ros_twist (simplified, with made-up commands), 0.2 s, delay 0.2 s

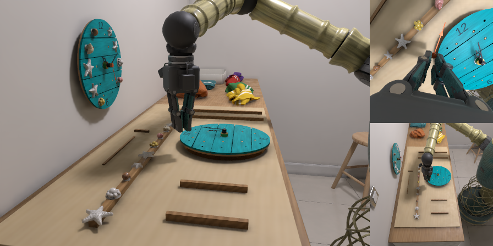R 739 -23 103, 1 0 -100, -94 -33 -1, 11. Base. Camera 775 708 317, -6 -96 -28, -100 6 -1

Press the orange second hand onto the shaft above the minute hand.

twist: {linear: {x: -0.174, y: -0.075, z: -0.003}, angular: {x: 0.00, y: 0.01, z: 1.18}}
gripper: {position: 0.007}
cmd_vel: {linear: {x: 0.000, y: 0.000}, angular: {z: 0.00}}
